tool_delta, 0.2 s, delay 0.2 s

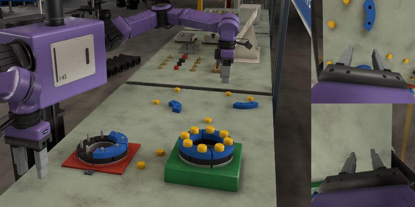R -293 480 804, 0 100 0, -95 0 32, 44. L 276 470 1497, -1 100 1, -7 1 -100, 57. Base. Camera 595, 0 36 93, 100 0 0

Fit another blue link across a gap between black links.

R500500500 L587510556499501479500 B500500500
